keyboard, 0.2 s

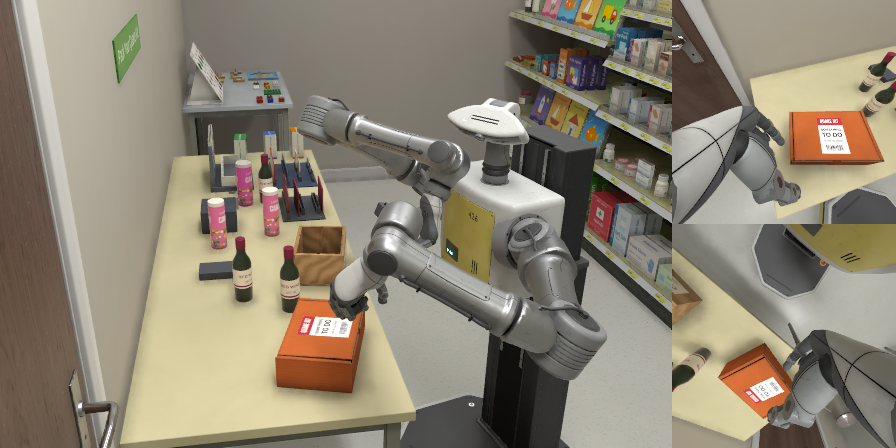R 121 684 1421, -87 38 -33, 42 91 -6, 41, tips 12 11 134, 16 91 136, 7 47 80, -11 44 71. L 45 687 1157, 24 85 47, 92 -35 17, 43, tips 12 -10 134, 16 -91 135, 7 -47 80, -11 -44 71. Base. Camera 907, 0 41 91, 100 1 0

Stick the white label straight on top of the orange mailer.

R> d1 r1 w1 x1 L> d1 r3 s5 x1
